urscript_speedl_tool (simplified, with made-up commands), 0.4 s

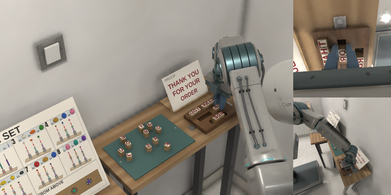R 233 1030 1171, 0 100 0, 63 0 -77, 16. Base. Camera 1056, -2 64 76, 100 3 0

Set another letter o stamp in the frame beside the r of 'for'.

speedl(in_tool([0.000, 0.000, -0.002, 0.00, 0.00, 0.00]), a=5)
rq_move(193)
set_base([0.000, 0.000, 0.000])
